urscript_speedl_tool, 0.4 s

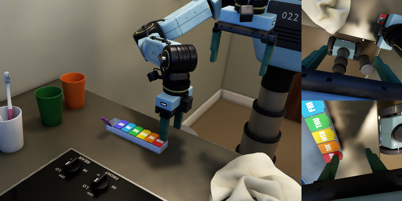R 85 474 687, 0 100 -1, 55 1 83, 64. L 222 260 669, 0 100 0, -83 0 56, 110. Camera 1412, 3 49 87, 100 -6 0

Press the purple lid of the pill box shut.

speedl(in_tool([0.110, -0.083, -0.040, 0.00, 0.00, -0.02]), a=5) # right
rq_move(107) # right
speedl(in_tool([0.000, 0.000, 0.000, 0.00, 0.00, 0.00]), a=5) # left
rq_move(0) # left
